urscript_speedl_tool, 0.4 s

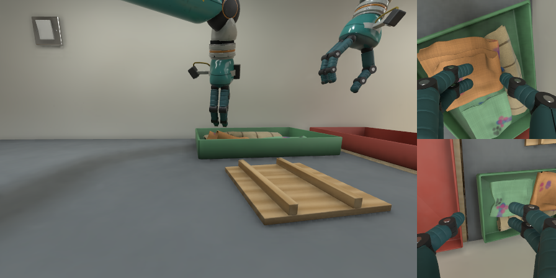R 336 -66 448, -27 96 -2, -96 -27 -10, 59, tips 0 -39 146, 12 38 147, -12 38 147. L 38 23 473, 5 93 36, 26 -35 90, 36, tips 0 27 146, 12 -26 147, -12 -26 147. Base. Head 0 10. Camera 112, 0 18 98, 100 0 0

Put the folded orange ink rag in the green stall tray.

speedl(in_tool([0.000, 0.000, 0.000, 0.00, 0.00, 0.00]), a=5) # right
rq_move(134) # right
set_thumb([0.000, 0.000, 0.000]) # right
set_index([0.000, 0.000, 0.000]) # right
set_middle([0.000, 0.000, 0.000]) # right
speedl(in_tool([0.012, 0.005, 0.008, -0.13, 0.13, -0.63]), a=5) # left
rq_move(183) # left
set_thumb([0.000, 0.000, 0.000]) # left
set_index([0.000, 0.000, 0.000]) # left
set_middle([0.000, 0.000, 0.000]) # left
set_base([0.000, 0.000, 0.000])
set_head([0.00, 0.00])
